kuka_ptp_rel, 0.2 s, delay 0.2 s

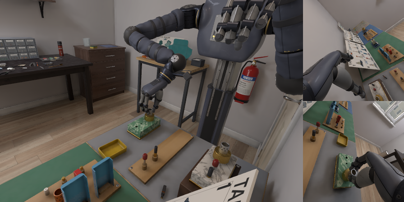R joints 68 31 -99 112 27 -93 113, 490 -104 81, 4 0 -100, 91 -41 4, 11, tips 15 35 123, 23 60 125, 5 61 125, -10 43 56, -22 42 51. L joints 58 13 -19 105 17 -111 23, 608 165 388, 17 0 -98, -98 0 -17, 96, tips 15 12 123, 21 -106 124, 4 -106 125, -13 -107 122, -28 -104 102. Torso joints 803. Camera 940 249 404, -71 -56 -44, -64 76 7

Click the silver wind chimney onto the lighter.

R: PTP_REL {A1 -0.16, A2 -0.12, A3 -0.06, A4 -0.17, A5 -0.15, A6 0.06, A7 0.06}
R: GRIP(0.0)
